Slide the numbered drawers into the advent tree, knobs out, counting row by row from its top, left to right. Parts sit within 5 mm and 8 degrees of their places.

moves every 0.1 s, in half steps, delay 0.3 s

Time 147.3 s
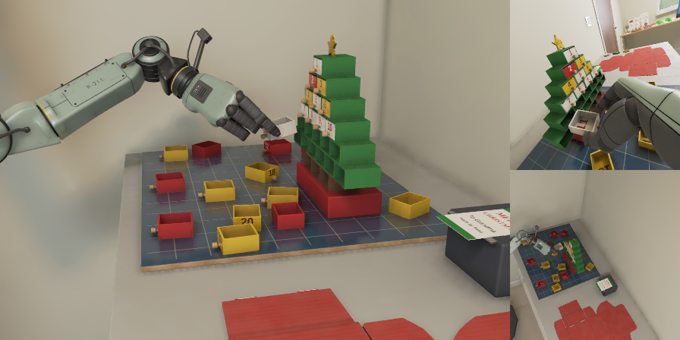C518 R502554498576560524530500405023t519527649i520585650m508555575r487552568e377551471

R516496502
R510500503
R506506498
R504510494
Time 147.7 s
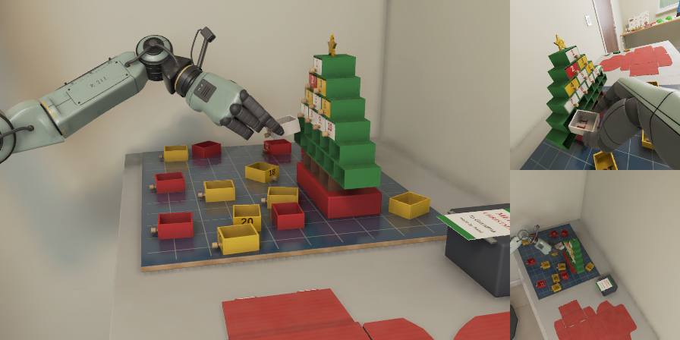C518 R505554498576560524530501405023t519527649i520585650m508555575r487552568e379550472

R507504497500500504500
R512496504497502508500
R519488510495508515500
R527484515494514524500
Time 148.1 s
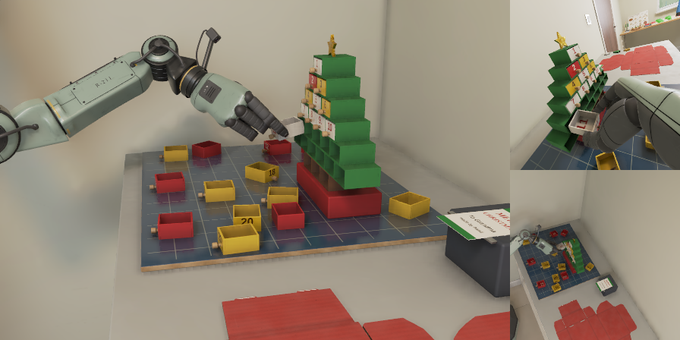C518 R506555498576561524529501404023t519527649i520585650m508555575r487552568e380550472

R534486516494514524500
R534490515497512519500
R520492507497506510500
R507496502
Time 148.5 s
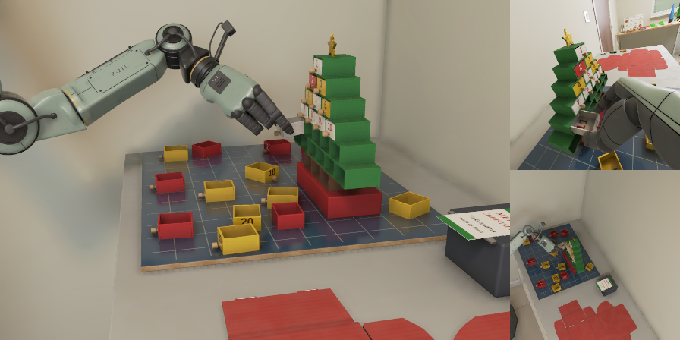C518 R510553499570569518524501403024t519527649i520584650m508555575r487552568e390545478

hold
hold
Rt501508499i501492499
Rt500503500i500497500
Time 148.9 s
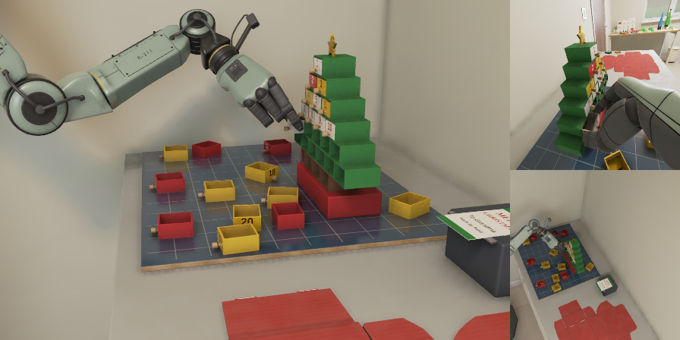C518 R515552501564576512519500402024t519527649i520584650m508555575r487552568e398539483

Rt500499500i500501500
hold
Rt500499500
Rt500499500i500501500
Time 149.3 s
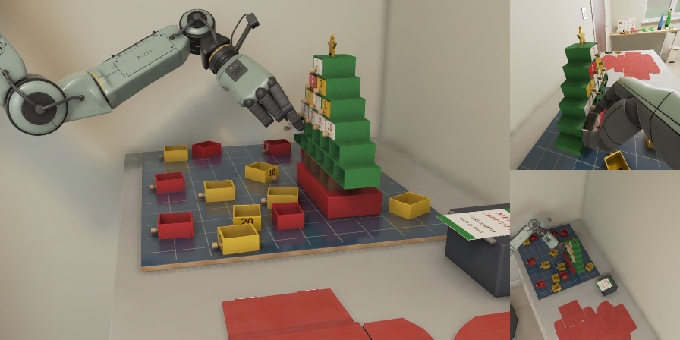C518 R515552501564575513519501402025t519526649i519585650m508555575r487552568e398539483

Rt500497500i500503500
Rt500496500i500504500
Rt500498500m500500501r500499501
Ri500501500m500499506r500498506
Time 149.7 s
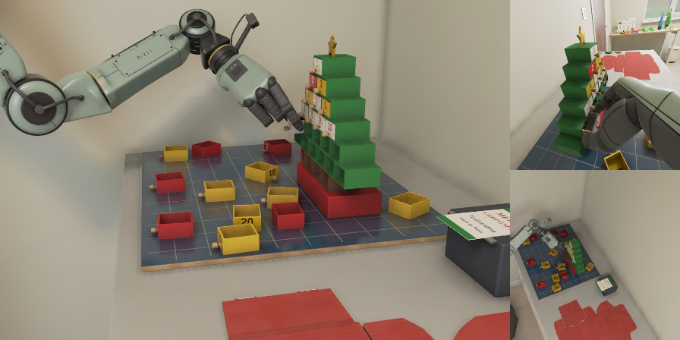C518 R515552501564575513519501402027t519524649i519587650m508555575r487552568e398539483

R497500499m500499507r500497508
R481500495501500502500m500500507r500498508
R464502491m500500507r500499506
R464508480498500501500m499499506r500500504
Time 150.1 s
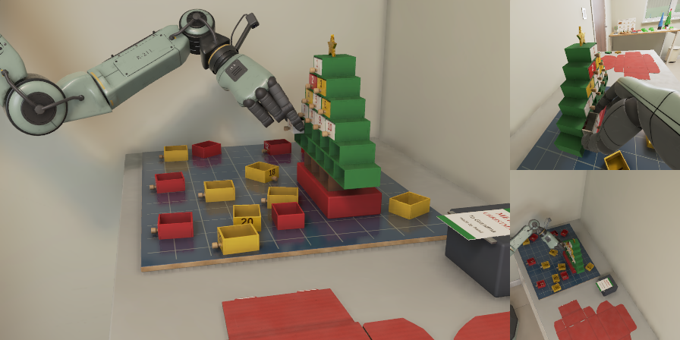C518 R515552501564575513519501402031t519522649i519590650m508554579r487550571e398539483

R474512467498500501500m499499505
R493512460
R508510460499500503500m500500502
R520504479
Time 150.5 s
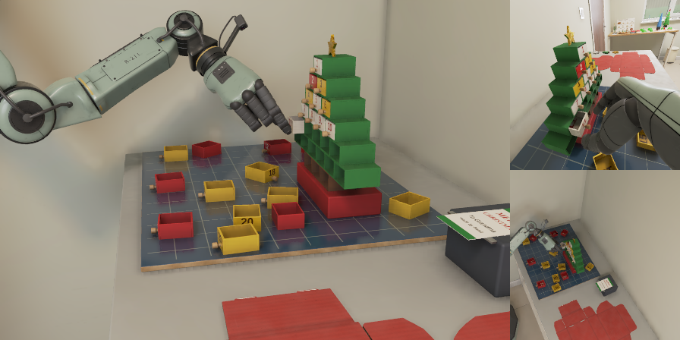C518 R508553498564576512519500402030t519522649i519590650m508553587r487548579e394543481

R525500499
R521498505
R514498503
R509500501
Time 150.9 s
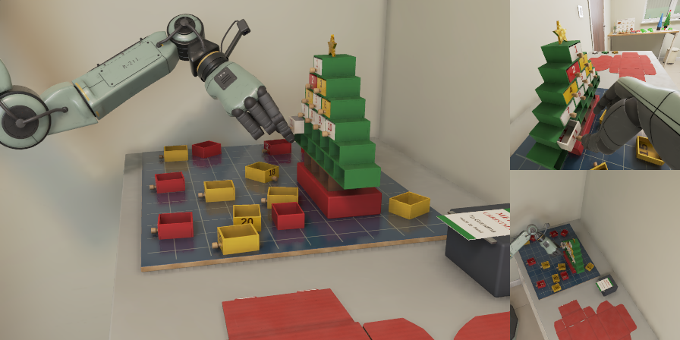C518 R510555491563577512519500402030t519522649i520590650m508552589r487548579e393544477

R509500501
hold
hold
hold
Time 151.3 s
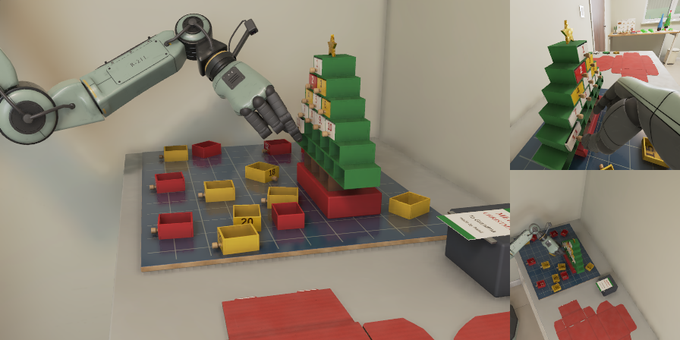C518 R513555492563577512519500402030t519522649i520590650m508552589r487548579e396542478

R480500497501496502500
R462500496500488504500
R461500509496472512500
R470502527492454523500
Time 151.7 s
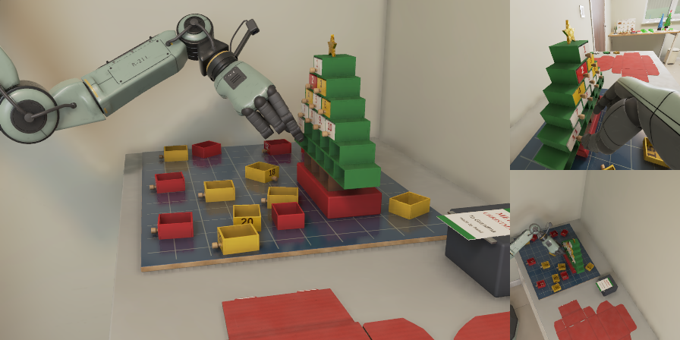C518 R514555492563577512519500402030t519522649i520590650m508552589r487548579e396542478

R478506537487444527500
R484506541484440526500
R486506542482440524500
R488504539479440523500
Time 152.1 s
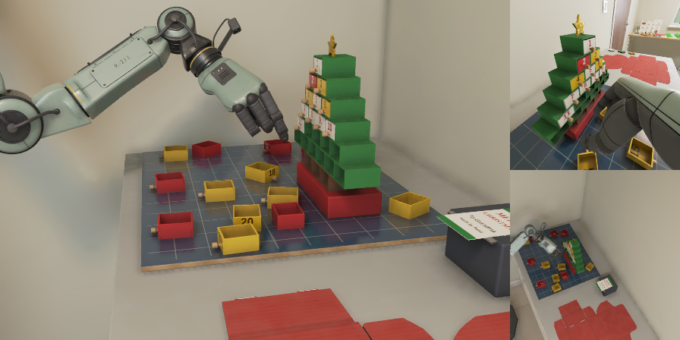C518 R505555496548585523544500410030t519522649i520590650m508552589r487548579e390545475

R489502539478438520500
R492504540476438516500
R495506541474440515500
R495504543470440512500
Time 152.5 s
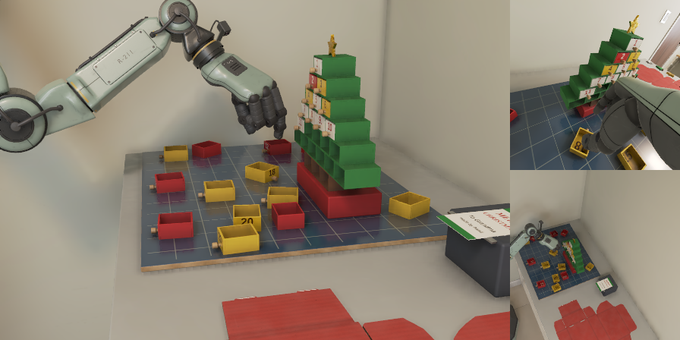C518 R501557504523594526576499435030t519522649i520590650m508552589r487548579e392545475

R493504542470440505500
R493506542471438503500
R495506541470438499500
R497506540471440497500
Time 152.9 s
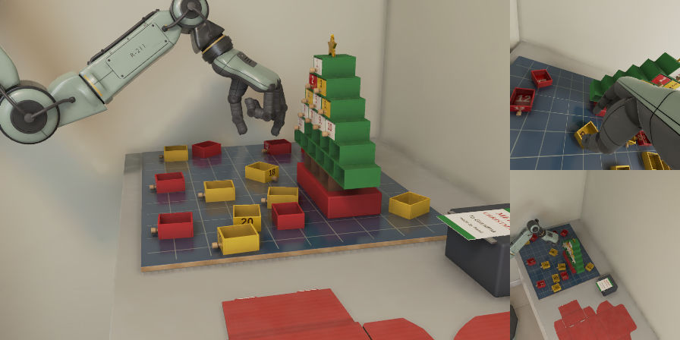C518 R498558514502600508599500483030t519522649i520590650m508552589r487548579e397542477

R497506540471440492500
R497508540472440490500
R497508540474440484500
R498506539476440482500
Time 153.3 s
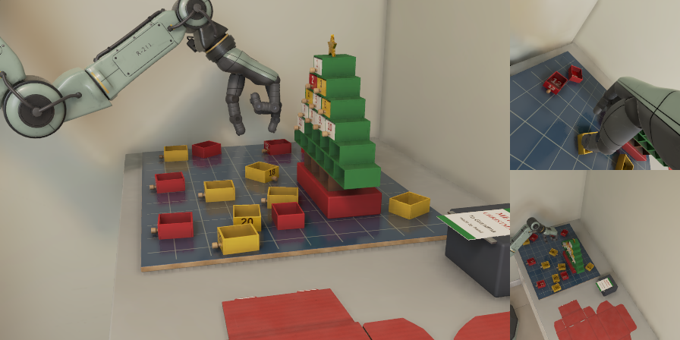C518 R497560522505599485595500530030t519522649i520590650m508552589r487548579e399540481

R500508537479440478500
R501508536480438478500
R501510534484438476500
R502510533487440473500
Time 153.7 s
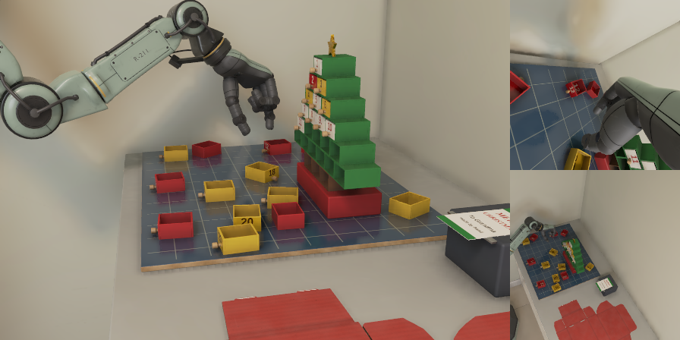C518 R498561531528592472571500570030t519522649i520590650m508552589r487548579e396541482

R504510533491442471500
R505510530493444472500
R507512529497448475500
R509514529499452477500
